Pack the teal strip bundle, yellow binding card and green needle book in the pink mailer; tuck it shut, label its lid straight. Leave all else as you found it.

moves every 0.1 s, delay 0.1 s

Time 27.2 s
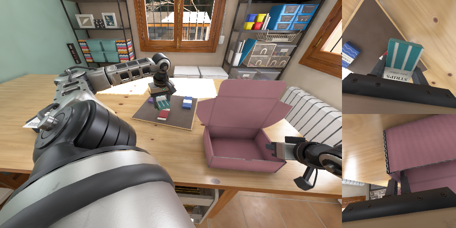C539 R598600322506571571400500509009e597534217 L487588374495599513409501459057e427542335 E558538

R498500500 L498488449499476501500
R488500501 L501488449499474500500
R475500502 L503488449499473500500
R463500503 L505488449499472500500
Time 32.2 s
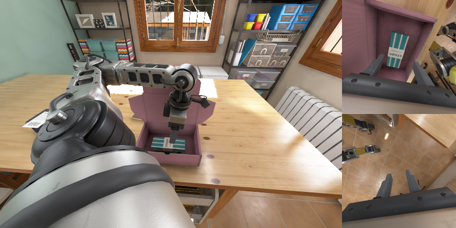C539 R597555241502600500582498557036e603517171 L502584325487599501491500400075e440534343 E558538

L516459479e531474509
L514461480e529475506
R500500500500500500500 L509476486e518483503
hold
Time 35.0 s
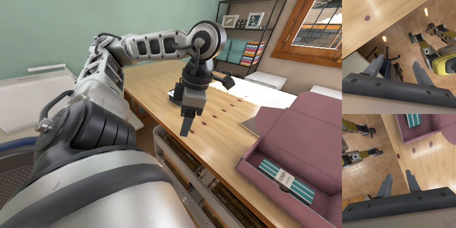C539 R598555239500600500585500553036e602518169 L509564315486599501491500400075e453522347 E558538

B496500523
B498500513
R501500499 L501500500
hold
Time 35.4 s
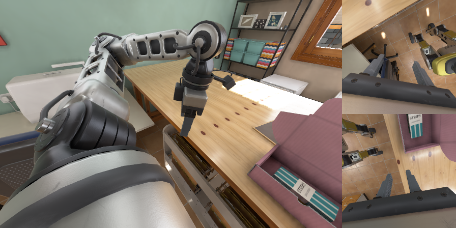C539 R598555239500600500585500553036e602518169 L509564315486599501491500400075e454522347 E558538

hold
hold
L500500500
hold
hold
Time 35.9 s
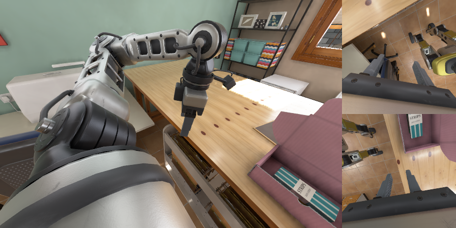C539 R598555239500600500585500553036e602518169 L510564315486599501491500400075e454522347 E558538

E494500
E473500
E442500
E407500
E379500
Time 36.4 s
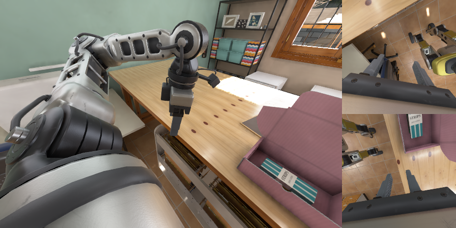C539 R596555253500600500577500564036e610518184 L497564316486599499505500400075e438522340 E550538

E363500
E361500
E373499
E398499
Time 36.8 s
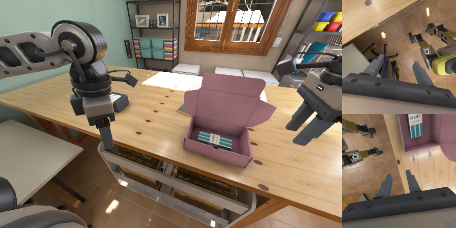C539 R567555301500600500530500595036e616518251 L450564300489599492558500419075e387522288 E517538

E433500
hold
hold
hold
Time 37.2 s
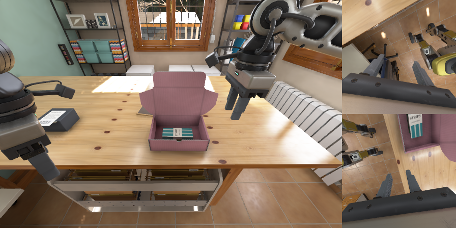C539 R543555317500600500501500600036e604518283 L431564283492599489579500439075e374522253 E500538

hold
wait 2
R501495522500500502500 L510494519501508499488
R503490545500500504500 L520488538503516497477
R504494556500500504500 L526486548503519496500
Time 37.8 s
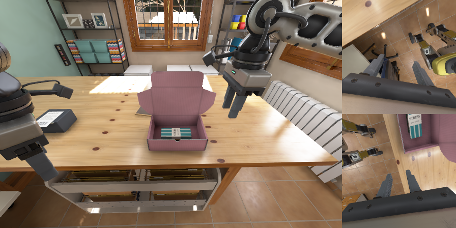C539 R542554321499600500500500600036e603518285 L432563286492599490577500436075e375520255 E500538

R504499556500500504500 L526486547503519496491
R502503555500500504500 L525487546503519497500e524485532
R502506554 L525488546503519496495e525486529
R501507551501500501500 L523491543503517496500
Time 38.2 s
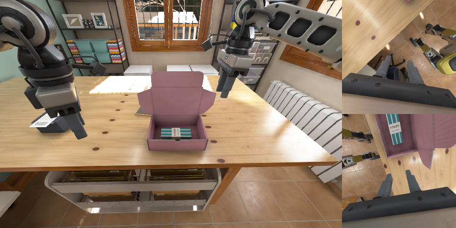C539 R544552345492600499500501600036e593518292 L443557305495600496556499417043e385513270 E500538

R500506548 L521494540503516496500
R500504535 L522495540502516496500
R500502517 L524496543502518496500
L526498546502519496500
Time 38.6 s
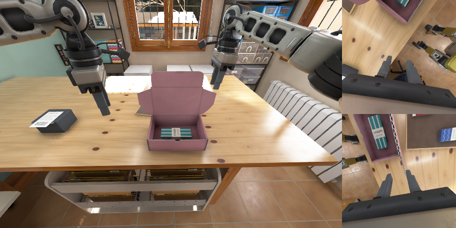C539 R544555364491600499500501600036e576518300 L453554323501600499534499406038e396511281 E500538

L526499547502518496500
L523500548501516496500
L518502550501513496500
L511503549501509497500
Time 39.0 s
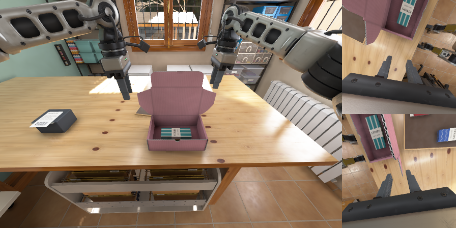C539 R544555365491600500500500600036e575518300 L464553343506600499508499400038e411512293 E500538

L505504546
L501504541
L499503525
L499502509
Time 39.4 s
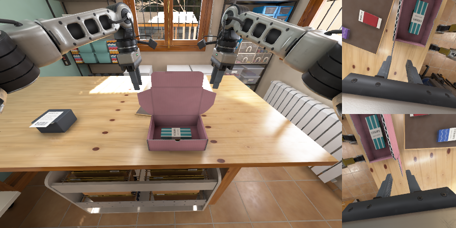C539 R544555365492600500500500600036e575518300 L467555363509600499500499400038e429515301 E500538

R499500499
hold
R500503501 L500502501
R500515503 L502514502
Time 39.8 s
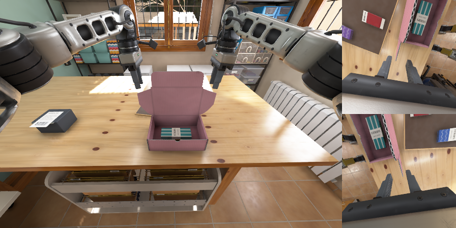C539 R544555365492600500500500600036e575518300 L467555365509600500500500400038e432515301 E500538

R500527504 L503526504
R500530505 L504530504
R499525503500500500464 L504526503500500500462
R499514501 L501515501
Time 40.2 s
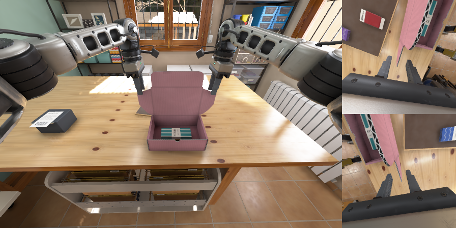C539 R544564366492600500500500600036e576523301 L468564366509600500500500400038e432519302 E500538

R499505500 L500505500501500500500
L500501500
R499500500500501500500 L500501500500498500500
R499500497500511500500 L500501497500488500500
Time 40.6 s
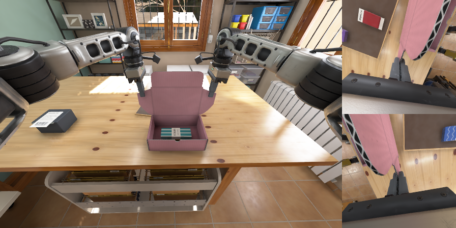C539 R544568367492600500500500600002e576525301 L469568366509600500500500400002e431521303 E500538

R499500493500522500500 L501501493500478500500
R498500491500526500500 L502501492500473500500e487494496
R497500492500527500500 L503501492500472500500e489493496
R496500493500528500500 L504501492500472500500
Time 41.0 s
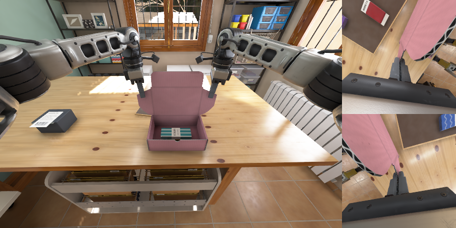C539 R543568364492600502526500597002e581525300 L469568364508600502526500403002e427520302 E500538

R495500493500528500500 L504501492500472500500
R494500493500528500500 L505501493500472500500
R494500493500528500500 L506501494500472500500
R493500494500527500500 L507501495500472500500
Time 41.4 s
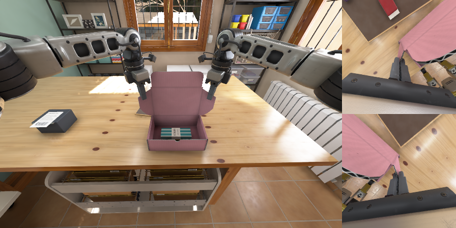C539 R542568361493600506562500578002e584525298 L471568360507600506562500422002e423518300 E500538

R493500495500527500500e500494499 L507501495500473500500
R492500496500528500500 L508501496500473500500
R492500496500528500500 L508501497500472500500
R492500497499527500500 L509501498499472500500
